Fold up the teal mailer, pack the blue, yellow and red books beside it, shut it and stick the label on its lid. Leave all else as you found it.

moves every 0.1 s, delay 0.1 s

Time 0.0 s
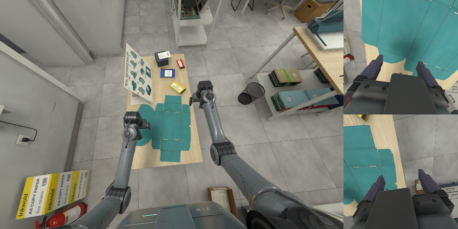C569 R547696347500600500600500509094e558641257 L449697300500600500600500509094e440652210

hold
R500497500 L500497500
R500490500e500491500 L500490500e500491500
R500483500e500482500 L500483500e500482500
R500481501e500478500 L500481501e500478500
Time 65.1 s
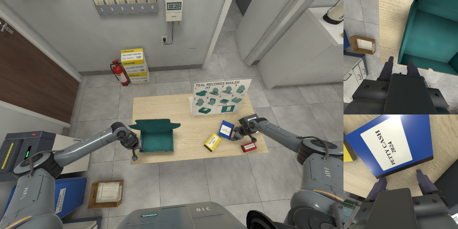C569 R625737295502600498569500573083e628607252 L442713269501599489600500509040e383614242

R481500500501525501500
R480501503501525501500
R480501504501525501500e497504501
R481500506501524500500
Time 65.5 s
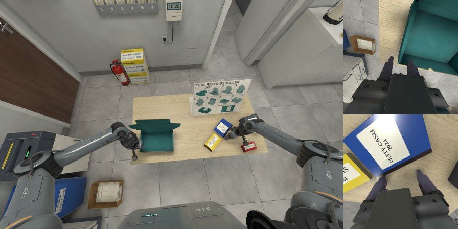C569 R616737295500600500591500541083e628609251 L442713269501599490600500509040e383614242

R483500509500522500500
R486500511500519500500
R489500514500515500500
R492499515500511500500
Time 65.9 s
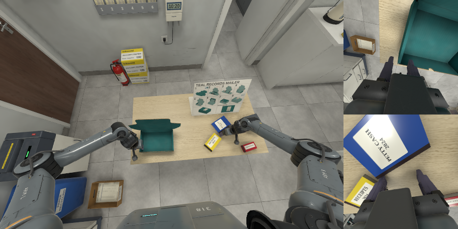C569 R609737299500600500599500511083e624612253 L442713269501599490600500509040e383614242

R495495507
R500490498500499500482
R510480500499485499500
R518473508498470499500
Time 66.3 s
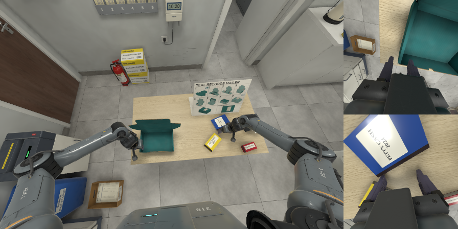C569 R608734301500600500600500508083e626610253 L442713269501599489600500509040e383614242

R522480516497462498500
R523493517497460496500
R521500517497458496500e488495520
R523500517496458495500
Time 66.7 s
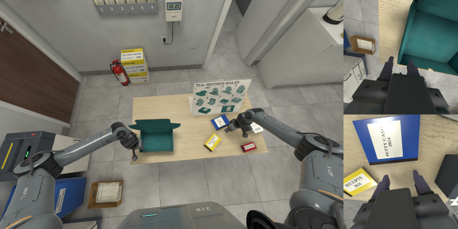C569 R619728309506600497574497567065e624605259 L442713269501599490600500509040e383614242

R524498519497458495500
R523499518497458495500
R523500518496458495500
R521499518496461496500
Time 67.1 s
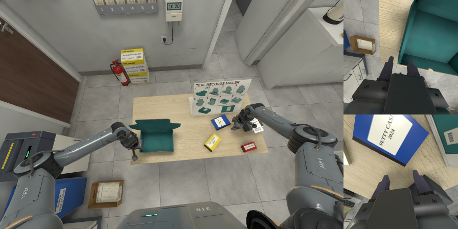C569 R629727317515599498518499598065e618605266 L442713269501599490600500509040e383614242

R513499512498476497500
R505500503500492499500
hold
hold
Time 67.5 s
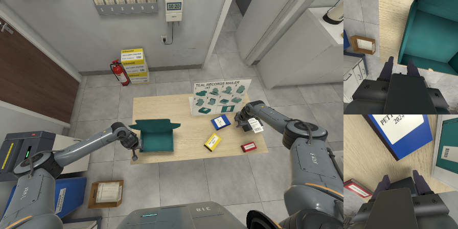C569 R633727320517599500497500600065e617604268 L442713269501599490600500509040e383614242

hold
hold
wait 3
R496506516501491489488
R492512530502484480500
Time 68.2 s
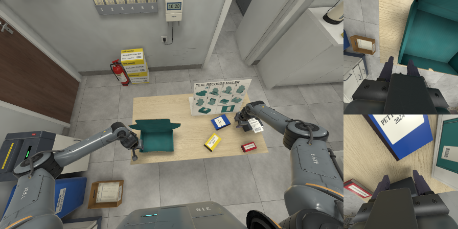C569 R633728322524597502492500600065e613606270 L442713269501599489600500509040e383614242

R486519528503486483500
R491522515502492489500
R490515503
R482505497501501498500
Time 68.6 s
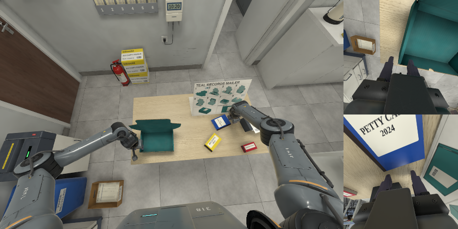C569 R628735330539592508478500598053e597615275 L442713269501599489600500509040e383614242

R479500495
R475501495
R471501495500498501500e500495505
R467501497499496502500e499494505
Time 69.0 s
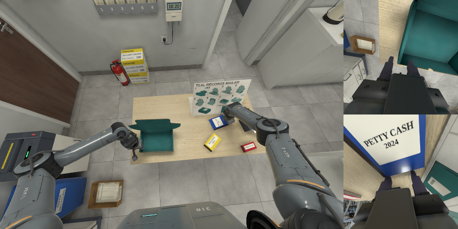C569 R617736327540591509478500598053e598613276 L442713269501599489600500509040e383615242

R468501498498494505500
R468501499497492510500
R467502499495490515500
R464502499494488517500
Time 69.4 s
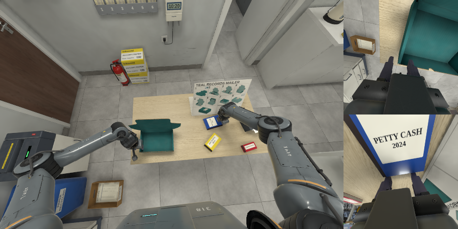C569 R602736327525596509467500594053e600611276 L442713269501599490600500509040e383614242

R462502497494487516500
R461502495493486514500
R461502493494486511500
R462501492496487508500 L503500501500502500460
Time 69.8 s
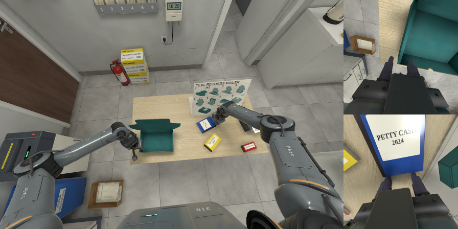C569 R588737325505600503450500587053e599611277 L442713269501599490600500509040e383614242

R465501489497489504500 L523499503501514499500e515503515
R467500486499490501500 L545497506503526499500e529507527
R470500484500492500500 L556495509503531499500e539508533
R472500480500495500500 L557496509503532499500e543502537
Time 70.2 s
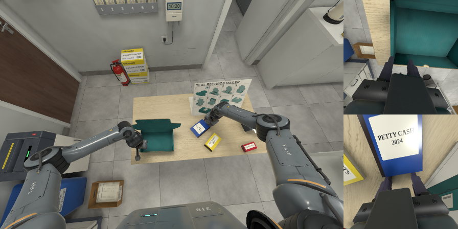C569 R572737320500600500436500577053e597611278 L455712271500600492598499482033e394617252

R472500477500499500500 L554497508503531499500e545499535
R474500475500502500500 L554498507502528499500e546501528
R479501476500505500500 L555500507502524499500e549504522
R484500478500507500500e502502497 L556501507502520499500e550504517
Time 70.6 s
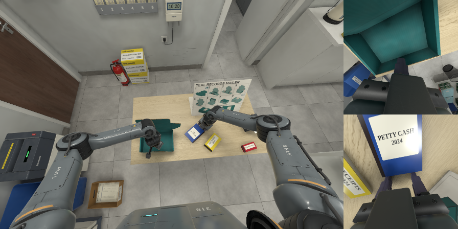C569 R560737310500600500436500577053e598612277 L479711274499600496581499441000e415618265

R486500478499509501500e503502497 L555502507502517499500e551503513
R488500481499510501460 L555503506501516499500e553501510
R495501492500507500460 L556503506501516499500
R501500504500502500460 L552503506502515499500
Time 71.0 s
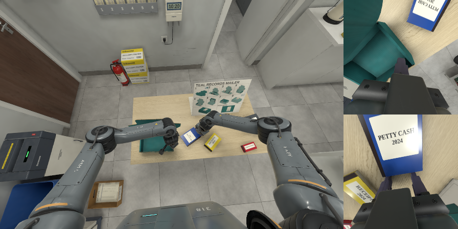C569 R555737302500600500447500585053e599613276 L507712277499600499559499419000e439618270

R503499507 L531502504501509499500
L510500501
R498501500500500500460
hold
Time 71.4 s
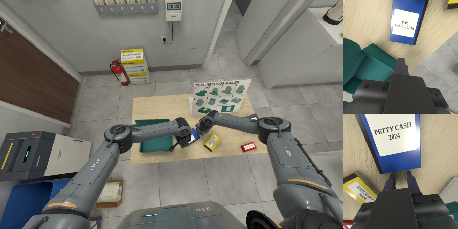C569 R556737303500600500447500585012e599612276 L515713278500600500553500415000e447618270

hold
hold
hold
L501520500
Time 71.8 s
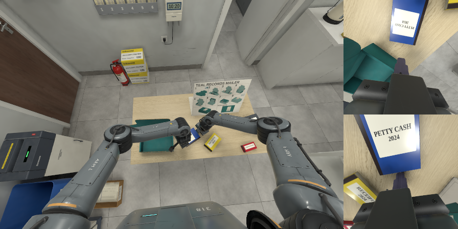C569 R556737303500600500447500585000e599613276 L515713278500600500553500415000e447618270

L503539501
L504544500
L504539501501499500500
L503533501
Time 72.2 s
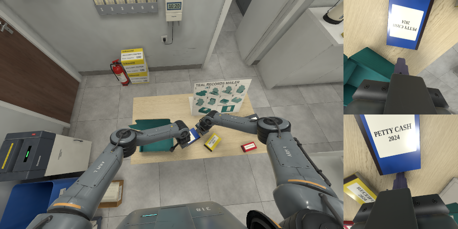C569 R556737303500600500447500585000e599613276 L516728279500600499553500415000e454624264

R499500499500499500500 L503526502
R497500498 L504514503
R495500497 L506504503
R494500496 L506500505
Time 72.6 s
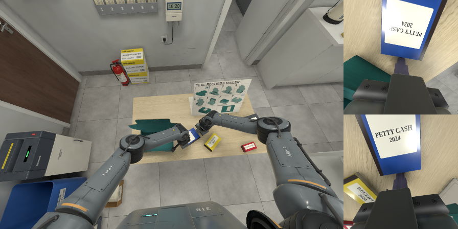C569 R555737303500600500446500584000e598613276 L518737280500600500553500415000e460626261

R495500496 L506500504
hold
R495497497 L504496503e502495504
R495477496500501501500 L503476503500501499500
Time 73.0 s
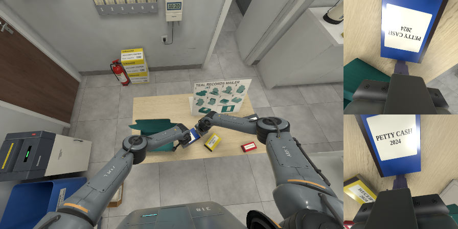C569 R554737302501600500447500585000e598613276 L519737280499600500553500415000e461625261

R496456494500505501500 L503454504500505499500
R497446488499512501500 L500445508501512499500
R498449481499517502500 L497448508501518499500
R496469484499512502500 L499467505500513499500
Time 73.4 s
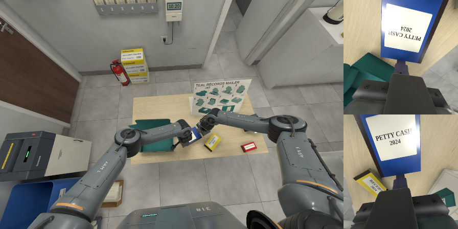C569 R555718299502600501458500591000e611603274 L517719282499600500542501409000e451617270

R495489493 L503487502
R494498497499501502500
hold
L505498501
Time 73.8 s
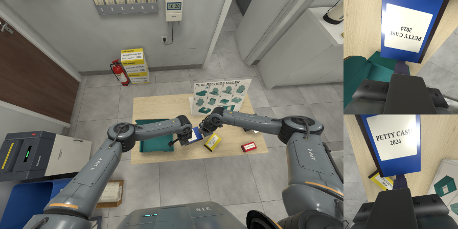C569 R555713297501600501466499594000e612602273 L516714282498600500535500406000e451616271

R482500495499501501500e490502507 L492498501501502498500
R460500491499505501500e476508513 L468498501501505498500
R442500489499507502500e465514515 L449498502500507499500
R438499488499507502500 L445498502500508499500
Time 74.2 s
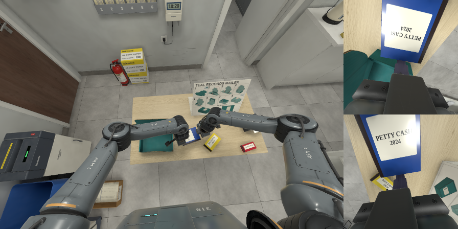C569 R546713295501600500470500596000e603606278 L506714282499600500530500405000e437614272

R441499488500508501500 L449498501500508498500e447488500
R441499488500508501500 L449498501500508498500
R439498489500508502500 L447498502500508499500
R439498489500508502500 L447498501500508499500
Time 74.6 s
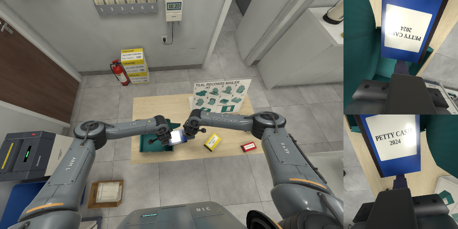C569 R522713290501600500482500598000e585613282 L481714283499600500518500402000e415610271

R440499488500508501500 L449498501500508498500
R440501488500508501500e447509501 L449500501500508498500e457484486
R449510491500506502500 L459509501500507499500
R465524496500504502500 L475524502501504499500
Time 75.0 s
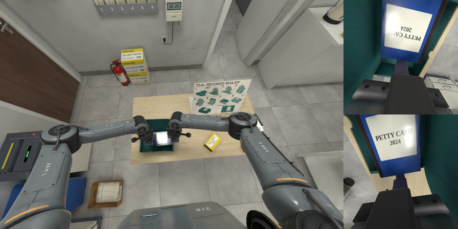C569 R496715286501600500494500600000e564617282 L455715283499600500505500400000e398604265

R481536498 L492537501500502498500
R490541499 L500542501
R493537501 L504537502
R495528500 L506528502
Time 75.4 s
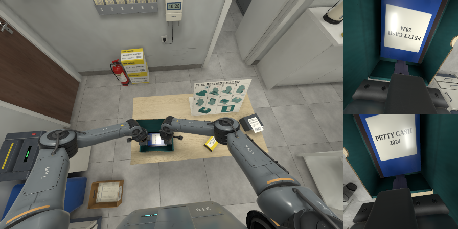C569 R493730285501600500496500600000e555624276 L451731284499600499504499400000e401612262

R498517500 L503517501
R503506500 L497506500
R505501500 L495500500e496496500
R505501500500501500500 L495500500
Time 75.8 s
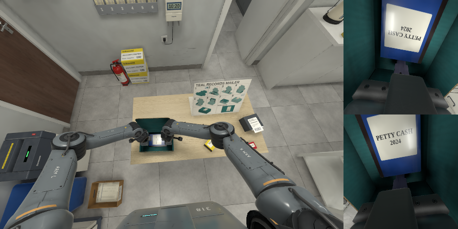C569 R494736286500600500496500600000e556625275 L450737284500600500504500400000e402614261

R501500500
hold
hold
hold
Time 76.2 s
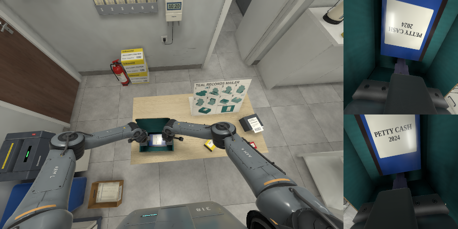C569 R494736286500600500497500600000e556626275 L449737284500600500504500400000e402614261

R500475499 L500474499
R501451498500499500540e519482518 L500449498500500500540
R507444500500498500540e524478519 L497440500501500500540
R517451497500496500540e528480515 L493442497500500500540
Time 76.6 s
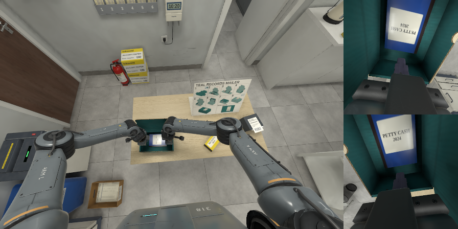C569 R495720285499600500495500600004e563619280 L449719283500600501504501400000e393604261

R536470495500491499540 L484445495499500500540
R552489496499486499540 L474448496499500501540
R559498496499485500540 L470450496500500501534e469466484
R560501496500485500540 L470452499e472465483
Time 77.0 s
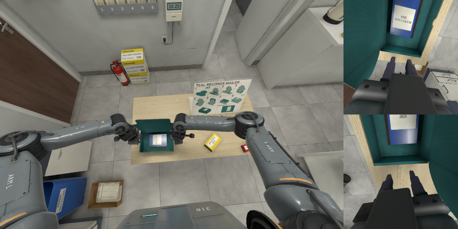C569 R518712283500600500475500597069e583613282 L438693281500600501503501400050e380590256

R559501497500485500532 L475459515498500500500
R558501498499485500500 L482468534497500500500
R560501499499486499500 L492481549497500500500
R559501498500486500500e546479481 L499492551
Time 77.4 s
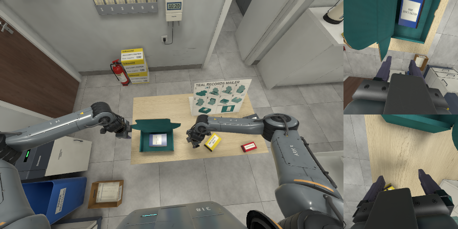C569 R541712282500600500456500590094e606606276 L431682295500600498503498400050e378581257

R558501498500485500500 L502498533499500500500
R558501498500485500500
R558502497500486500500
R556504497500486500500 L499500499500500500500
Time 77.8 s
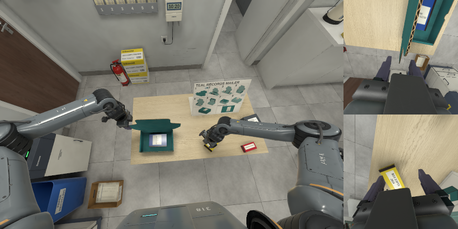C569 R567713281500600500437500578094e624597265 L432681303500600497503497400050e382581261

R546519499500488500500 L500500501
R533532499500492500500
R517524499500496500500
hold
